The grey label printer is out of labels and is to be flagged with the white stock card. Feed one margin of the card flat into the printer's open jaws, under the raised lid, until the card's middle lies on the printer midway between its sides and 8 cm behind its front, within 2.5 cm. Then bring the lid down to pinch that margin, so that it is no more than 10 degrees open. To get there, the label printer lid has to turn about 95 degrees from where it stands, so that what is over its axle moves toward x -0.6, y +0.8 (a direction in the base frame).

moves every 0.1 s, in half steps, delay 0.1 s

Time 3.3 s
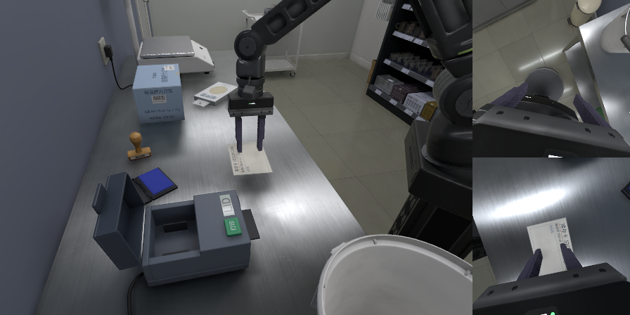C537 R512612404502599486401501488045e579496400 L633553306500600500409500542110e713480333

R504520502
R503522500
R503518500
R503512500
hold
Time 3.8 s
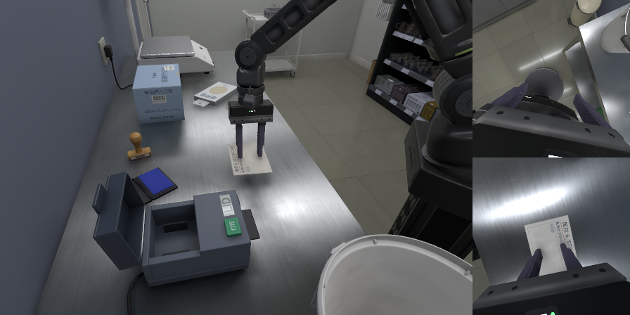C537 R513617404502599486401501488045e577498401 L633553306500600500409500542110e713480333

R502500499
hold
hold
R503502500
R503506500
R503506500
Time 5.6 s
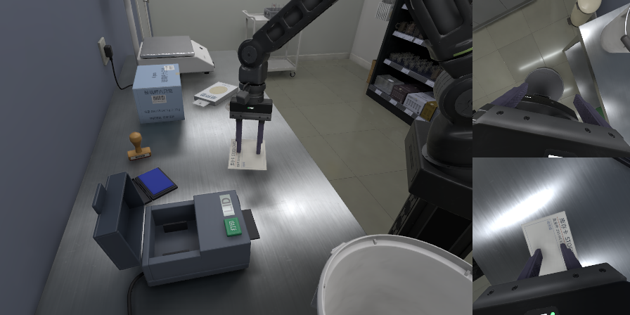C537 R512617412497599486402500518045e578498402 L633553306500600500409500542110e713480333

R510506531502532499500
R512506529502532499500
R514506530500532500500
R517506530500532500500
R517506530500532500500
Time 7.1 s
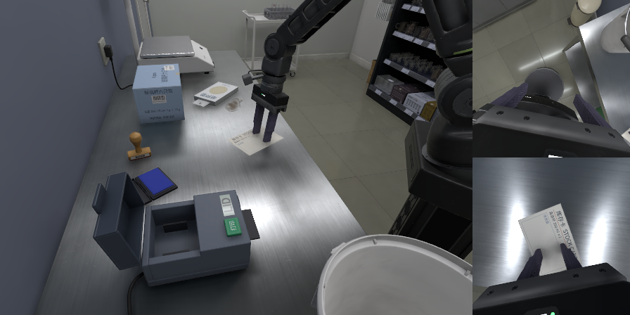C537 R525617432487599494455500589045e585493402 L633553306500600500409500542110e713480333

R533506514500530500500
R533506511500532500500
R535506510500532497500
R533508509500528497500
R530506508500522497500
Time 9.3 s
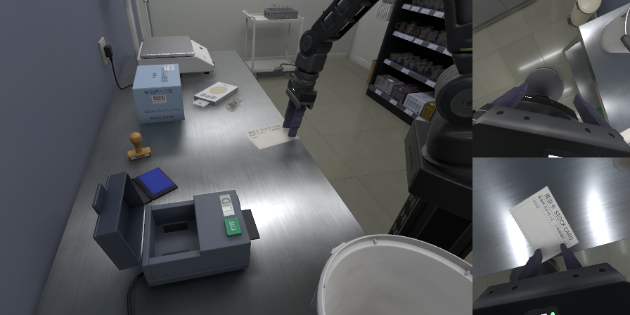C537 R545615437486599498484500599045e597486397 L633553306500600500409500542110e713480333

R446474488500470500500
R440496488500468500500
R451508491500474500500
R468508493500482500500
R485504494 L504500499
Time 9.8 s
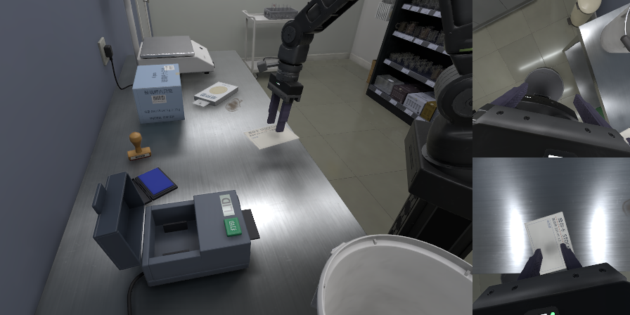C537 R532611435488599494459500591045e591489399 L633553306500600500409500542110e713480333

R497500497501498502500
hold
hold
hold
R502508499
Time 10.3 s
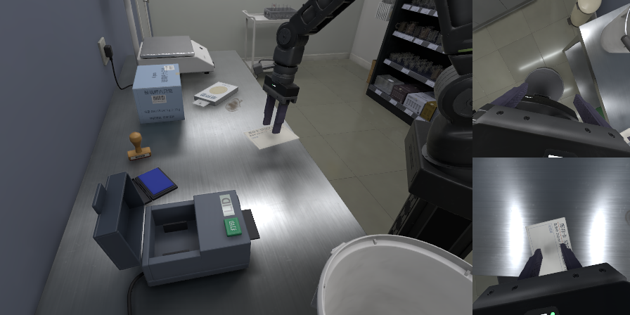C537 R531612434488599494457500590045e590489399 L633553306500600500409500542110e713480333

R502518499
R502524499
R502524499
R503518500
R503512500
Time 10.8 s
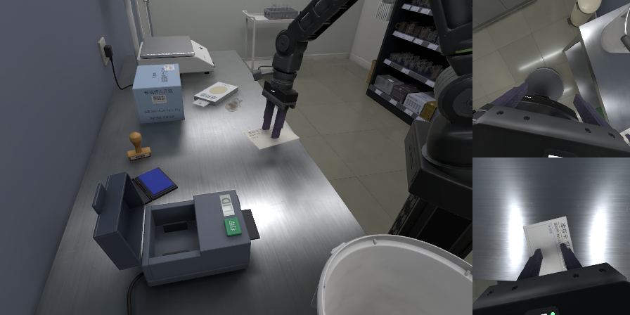C537 R530617434488599494457500590045e587491401 L633553306500600500409500542110e713480333

R503506500
hold
hold
R507506502500504500500
R511506504500510500500
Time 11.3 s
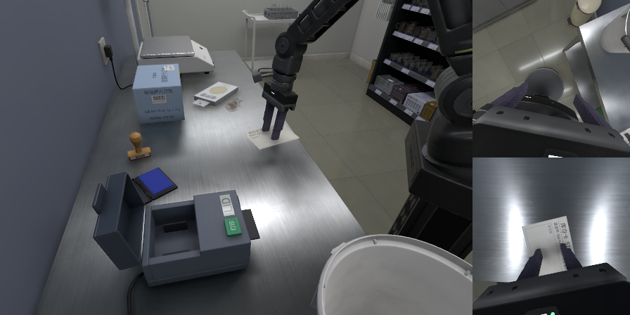C537 R530617434487599494458500591045e587491401 L633553306500600500409500542110e713480333

R519508507500518500500
R529508510500524500500
R530508508500528500500
R529508507500526500500
R529508507500516500500
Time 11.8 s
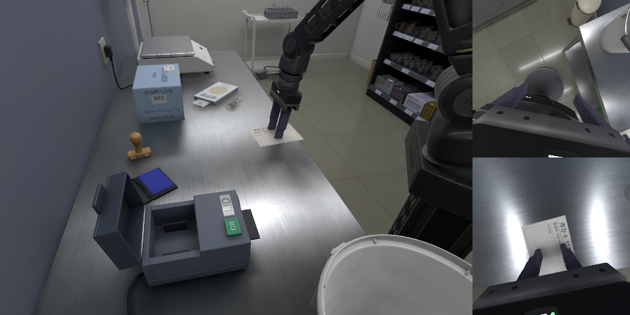C537 R536617436486599497478500598045e590490400 L633553306500600500409500542110e713480333

R532508504500508497500
R535508505
R535508505
R534508506500500500500
R532508504
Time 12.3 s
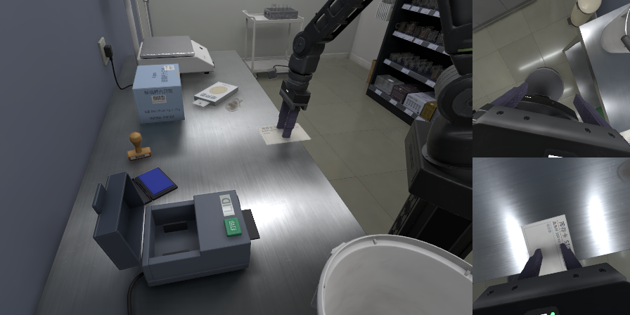C537 R543617438486599497482500598045e593488399 L633553306500600500409500542110e713480333

R523508502
hold
hold
hold
R509500498
R510494499500500497540
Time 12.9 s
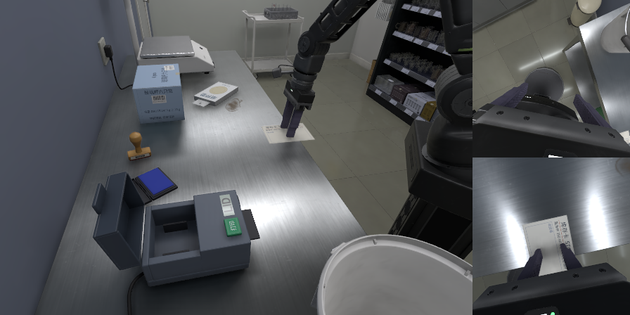C537 R545617438486599497482500598045e594488398 L633553306500600500409500542110e713480333

R508492501500500500540
R511488501501500502540
R531486506500500500540
R550484510500502500540
R550492510500502500540
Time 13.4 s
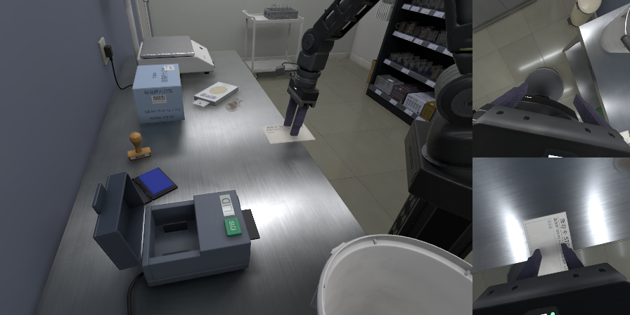C537 R550615439486599497482500598058e598486397 L633553306500600500409500542110e713480333

R538502508500502500540
R518504503500502500539
hold
R503498500
hold
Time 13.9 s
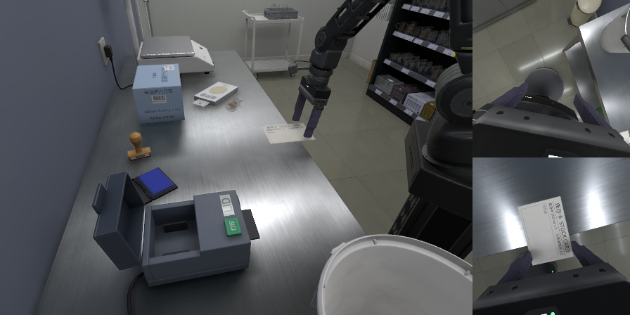C537 R556615440486599498483500599103e600485396 L633553306500600500409500542110e713480333

hold
R502500499
hold
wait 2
R503504497
R503510495
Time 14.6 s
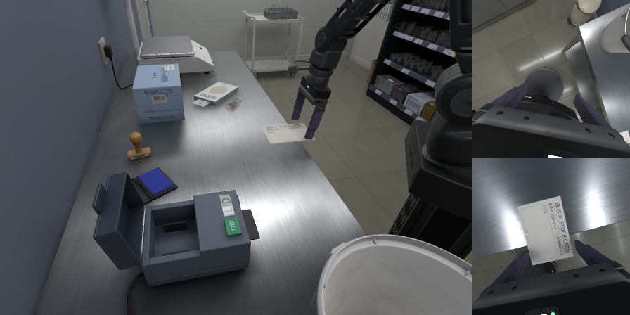C537 R557616440486599498483500599110e599485396 L633553306500600500409500542110e713480333

R503516495
R503516497
R502516499
R502512499
R502506499
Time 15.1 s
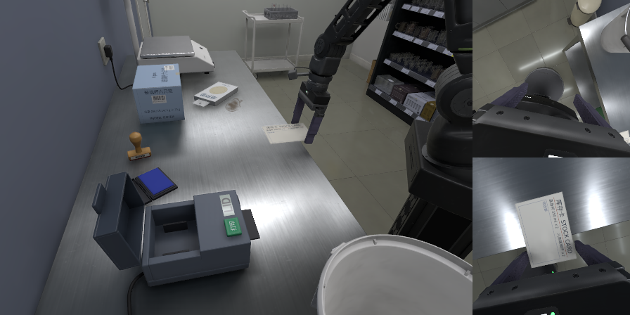C537 R557620440486599498483500599110e597486398 L633553306500600500409500542110e713480333

hold
hold
R503498500500500500497
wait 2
R502500499500500500496
hold
R502498499500498500497
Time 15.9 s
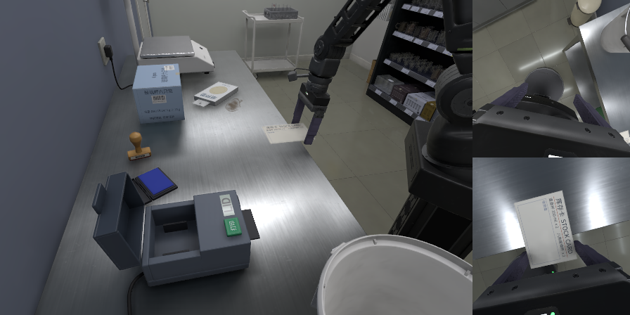C537 R557621440486599498483500599106e596487398 L633553306500600500409500542110e713480333

hold
R502498499500500500500
hold
hold
R497484497
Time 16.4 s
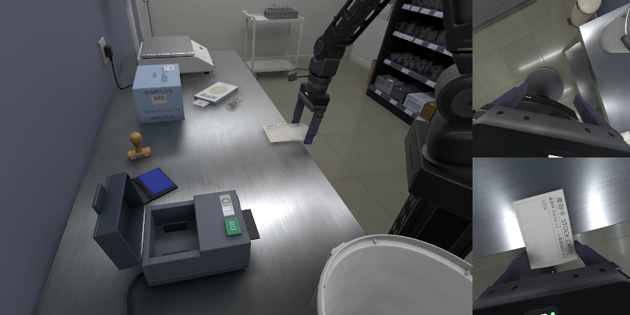C537 R557620440487599497483500599104e596487398 L633553306500600500409500542110e713480333

R493468488
R483452464e534482466
R474442441e542480454
R470444424500500497500
R467452410
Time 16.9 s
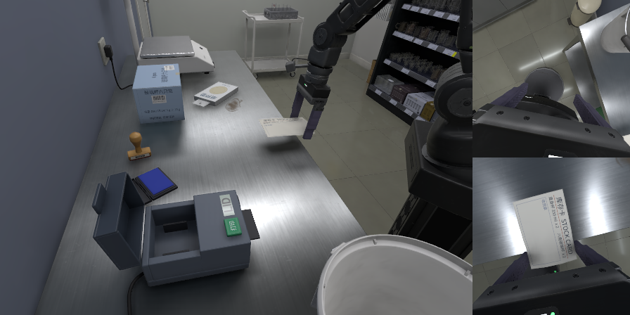C537 R551608428487599498483500599104e606482389 L633553306500600500409500542110e713480333

R466460403500500497500
R466466400500498497500
R468472399499498496500
R468474399499500496500e505498481
R465478399499500496500e497500484
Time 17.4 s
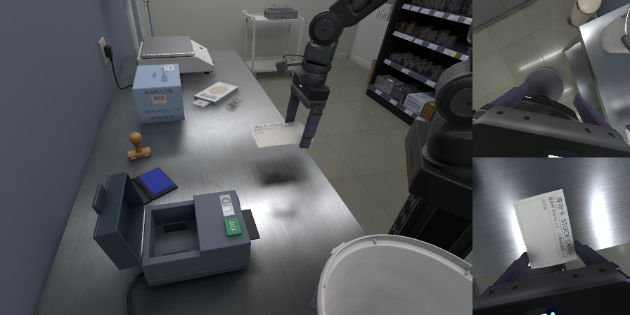C537 R542599401491600499482499598104e612481382 L633553306500600500409500542110e713480333

R463480400e491502492
R464482397499500498500
R464484397499500496500
R462486399499498496500
R461488400
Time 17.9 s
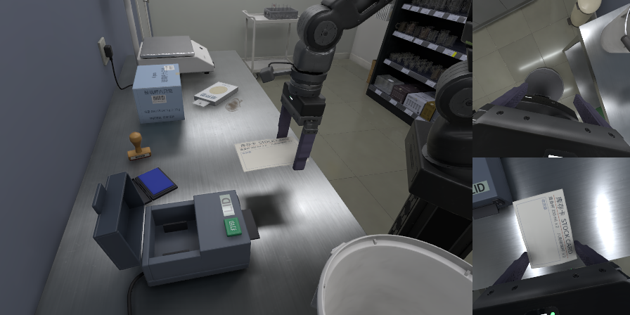C537 R531595373494600500481499598104e606482382 L633553306500600500409500542110e713480333

R459488401499500498500
R455490402499500496500
R452492405
R447494406500500497500
R441494414e391576529
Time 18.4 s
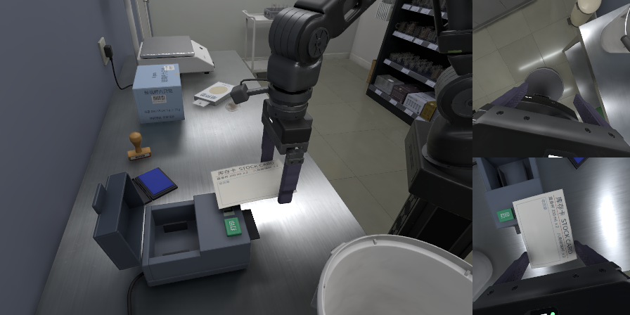C537 R518593347498600500481499598104e582492393 L633553306500600500409500542110e713480333

R437498425e402576504
R446502448
R463502471
R480500488
R493498498
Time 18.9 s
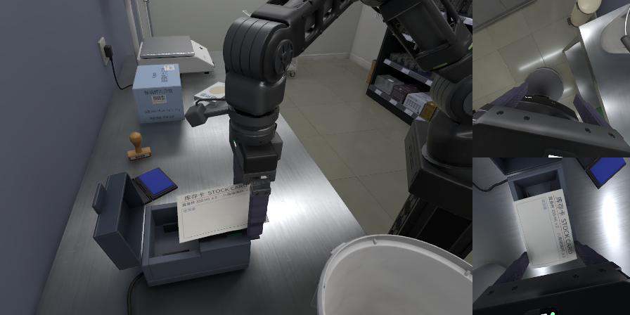C537 R505593334498600500481499598104e565506391 L633553306500600500409500542110e713480333

hold
hold
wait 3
R503498503
hold
R503498503
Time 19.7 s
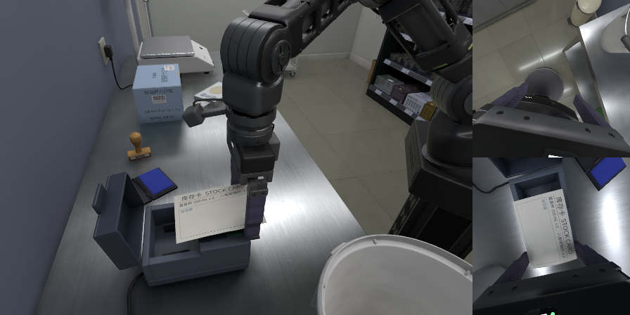C537 R505593334498600500481500598104e566506392 L633553306500600500409500542110e713480333

hold
hold
R494498500
R487502497
R485510497
R485514497
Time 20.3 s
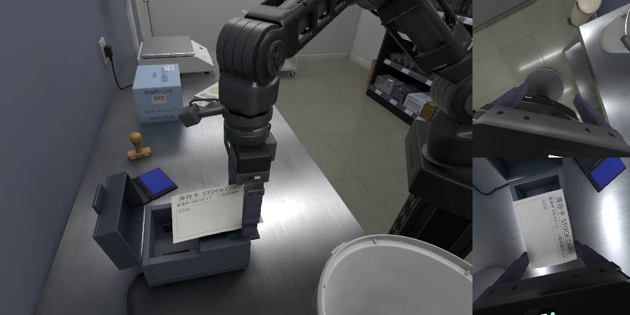C537 R503594334498600500481500598104e564509391 L633553306500600500409500542110e713480333

R492514499
R497510500500500500506
hold
hold
hold
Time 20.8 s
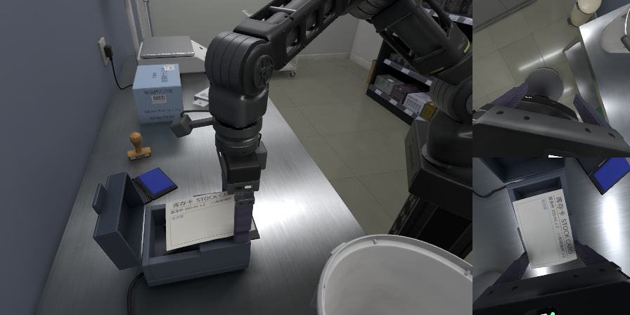C537 R501597333498600500481500598104e562511390 L633553306500600500409500542110e713480333

hold
hold
hold
hold
R503488500
R500474500498500501460
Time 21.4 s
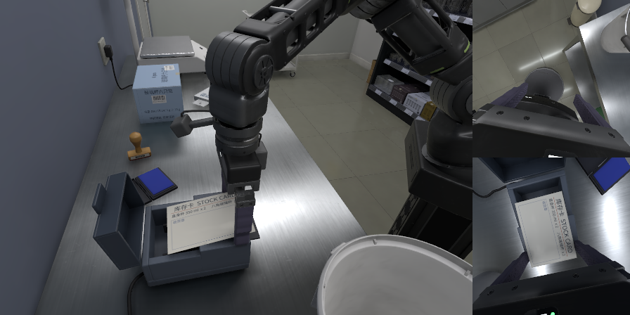C537 R501597333498600500481500598110e562510390 L633553306500600500409500542110e713480333

R492454499498500507460
R480436498497500515460
R460424492495500522500e520478502
R440420490495500528500e514486498
R423428489494500531500e505494493
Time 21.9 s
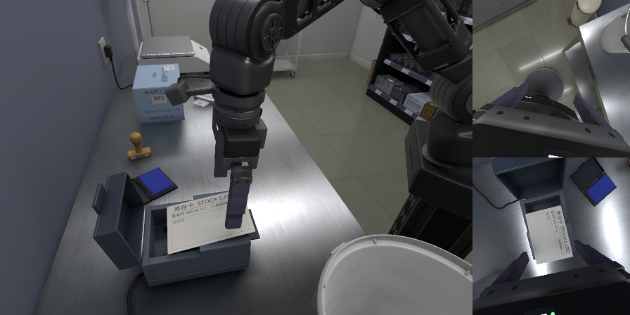C537 R493582332486599497481500598110e566505390 L633553306500600500409500542110e713480333

R412440485494500534460e497504490
R406454485494500534467
R402464483494500534500
R401480484493500532500
R406494485494500531500
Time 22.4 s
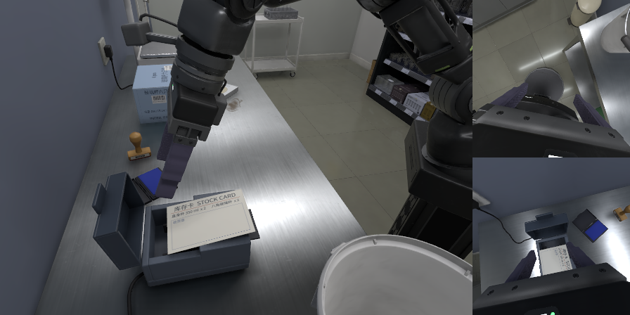C537 R468568327457590492481500598065e562509385 L633553306500600500409500542110e713480333

R427504488495500525500
R454506492496500517500
R479504497498500510500
R494500500
hold
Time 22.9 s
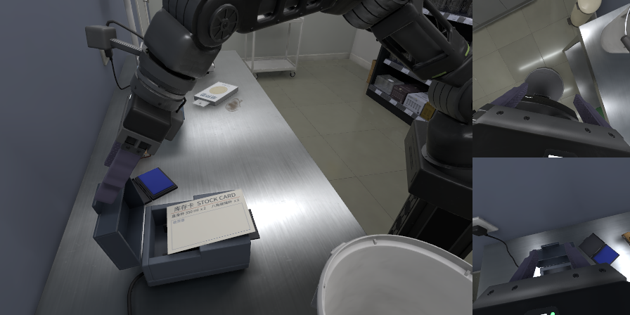C537 R453569325444582489481500598064e559513383 L633553306500600500409500542110e713480333

hold
R499506498
R493514498
R487520497
R487522497500500500494
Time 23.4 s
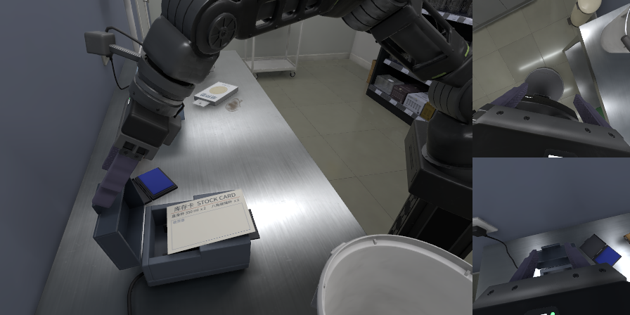C537 R452572324444582489481500598064e558516382 L633553306500600500409500542110e713480333

R490518498
R493512498
hold
hold
R504496502500500500494
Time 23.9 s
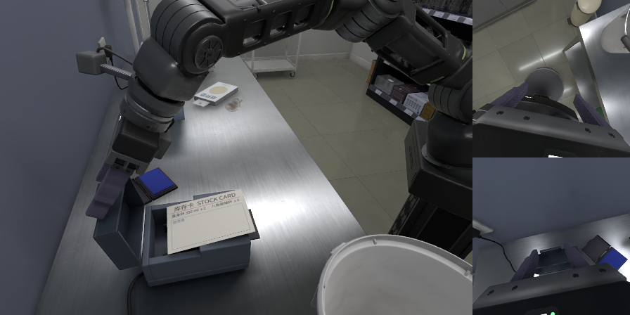C537 R449576324444582489481500598058e556518381 L633553306500600500409500542110e713480333

hold
R503498500500500500494
hold
R503498503
hold
R503498503501500502494
hold
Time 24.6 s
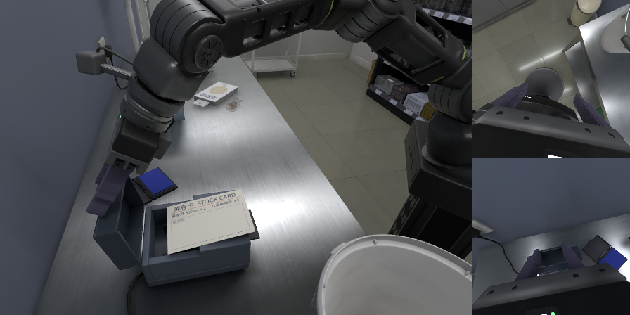C537 R449576324444582489480500598050e556518381 L633553306500600500409500542110e713480333

hold
R515492506e503494513
R530488508
R552484512500500500500
R567486514
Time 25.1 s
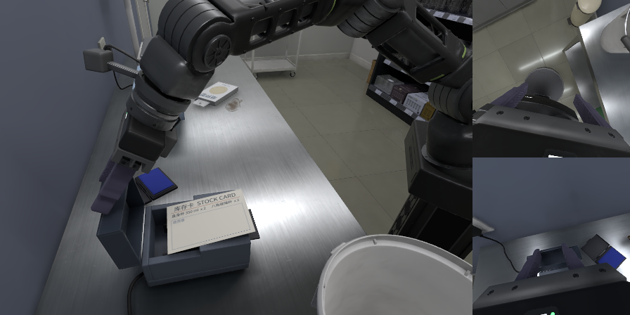C537 R453574324443581489480500598050e560513385 L633553306500600500409500542110e713480333

R573494515
R574504516
R573514515
R571524516
R565534516
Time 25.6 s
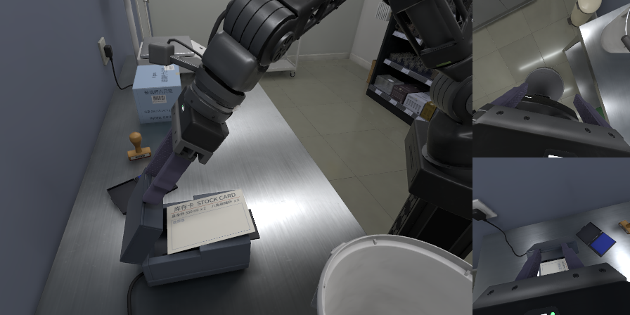C537 R472575328443581489480500598050e574498391 L633553306500600500409500542110e713480333

R558542514
R552548512
R542548509
R528538508
R518526506
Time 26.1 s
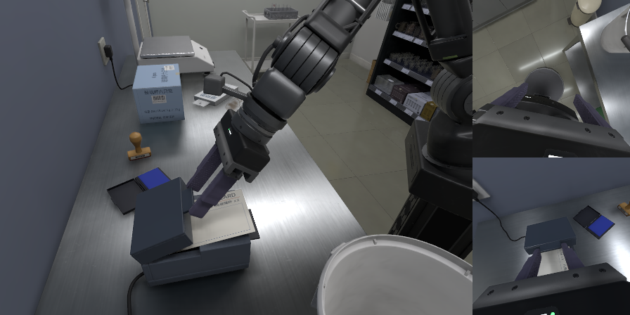C537 R485587331443581489481500598050e579494390 L633553306500600500409500542110e713480333

R511516504
R508510504
R505506503
hold
hold
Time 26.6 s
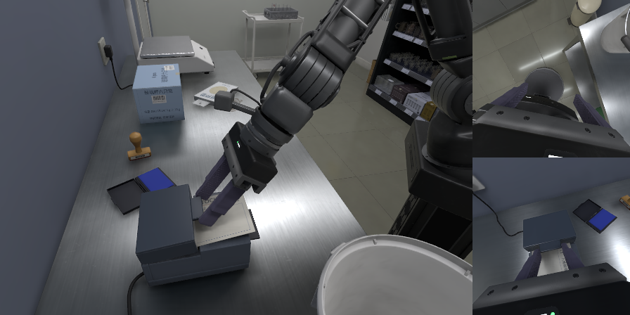C537 R487591331443582489480500598050e579494390 L633553306500600500409500542110e713480333

R503498503502500499510
hold
hold
R503498503500500500500
R502496499
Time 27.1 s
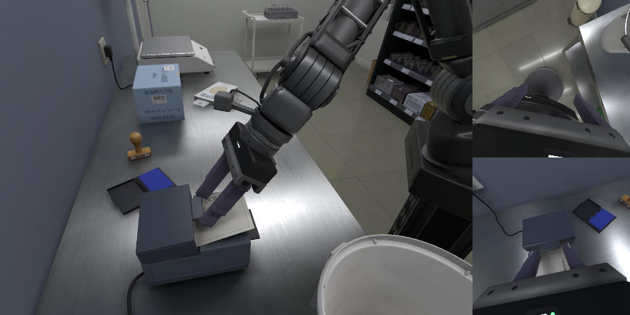C537 R487591332444582489481500598060e579494390 L633553306500600500409500542110e713480333

hold
R504496499500500500540
R514492501500500500540
R525484505500500500540
R538460508500500500533
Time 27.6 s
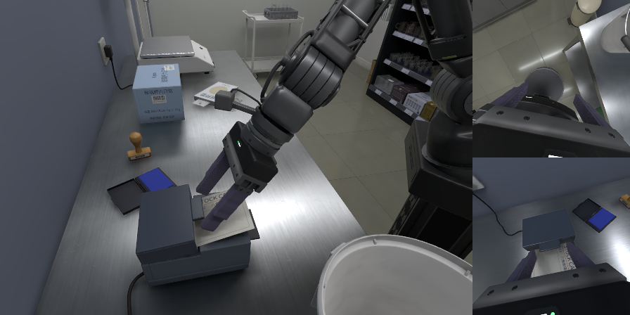C537 R489590332444582489480500598086e582493390 L633553306500600500409500542110e713480333

R547436510
R553418510
R555412509
R550416510
R546424508
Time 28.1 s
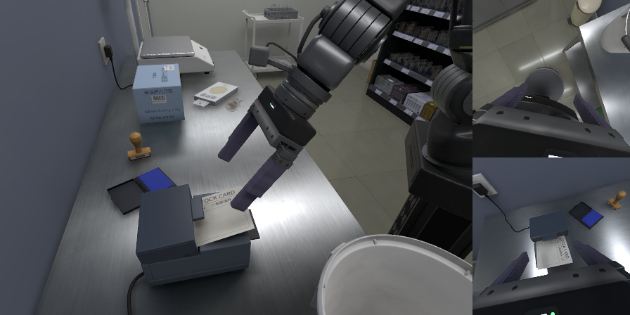C537 R501572334443582489481500598110e606482386 L633553306500600500409500542110e713480333

R536446506e559490495
R525466505
R511484504
hold
R501498502
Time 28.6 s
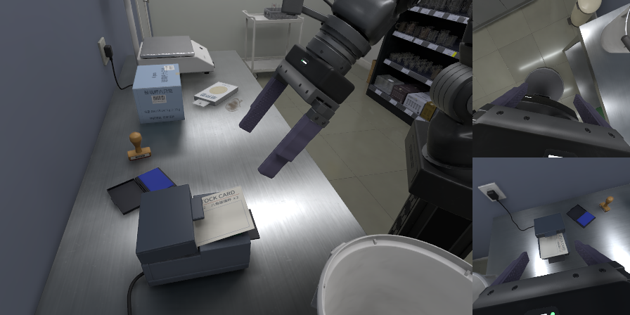C537 R507562335444582489481500598110e615481385 L633553306500600500409500542110e713480333

hold
hold
hold
hold
hold
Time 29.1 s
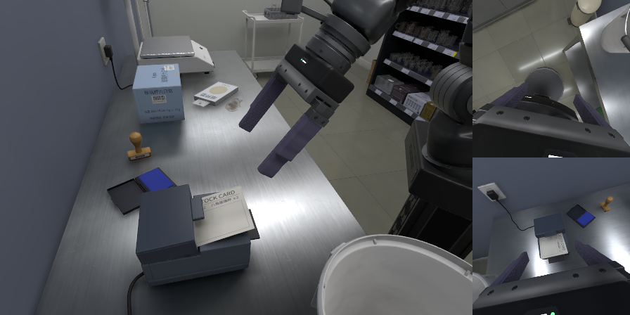C537 R508561336444582489481500598110e615481386 L633553306500600500409500542110e713480333

hold
hold
hold
hold
hold
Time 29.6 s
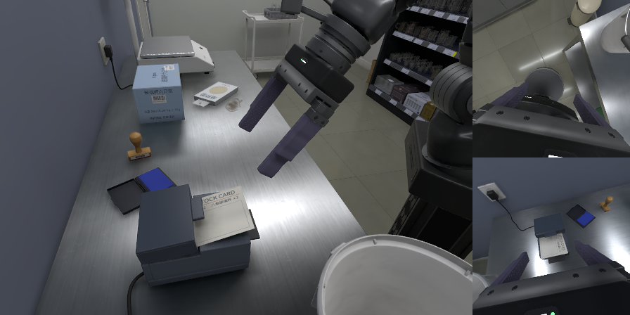C537 R508561336444582489481500598110e615481386 L633553306500600500409500542110e713480333

done
